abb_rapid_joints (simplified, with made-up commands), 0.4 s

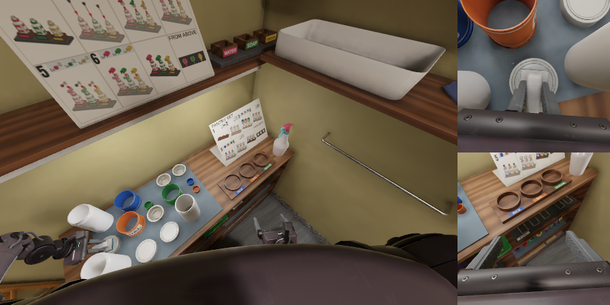R joints -23 54 -71 122 66 -24 26, 267 -195 977, 78 1 -62, 1 -100 0, 104. L joints 3 55 -13 35 -68 4 -37, 275 555 841, 10 -34 -94, -96 -27 0, 23. Torso joints 945. Base. Head -7 53. Camera 126 -9 1648, 60 -7 -80, -12 -99 0
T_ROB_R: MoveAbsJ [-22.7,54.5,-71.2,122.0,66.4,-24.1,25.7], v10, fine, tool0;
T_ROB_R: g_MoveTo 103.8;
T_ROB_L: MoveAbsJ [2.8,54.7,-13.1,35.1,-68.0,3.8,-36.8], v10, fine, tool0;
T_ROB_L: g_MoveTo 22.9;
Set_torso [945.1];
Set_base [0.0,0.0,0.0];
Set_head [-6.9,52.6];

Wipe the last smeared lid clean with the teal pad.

T_ROB_R: MoveAbsJ [-22.6,54.5,-71.2,122.1,66.5,-24.1,25.6], v10, fine, tool0;
T_ROB_L: MoveAbsJ [-3.5,54.9,-9.4,42.4,-66.3,2.7,-33.1], v80, fine, tool0;
T_ROB_L: g_MoveTo 17.0;
Set_base [0.0,0.1,0.0];
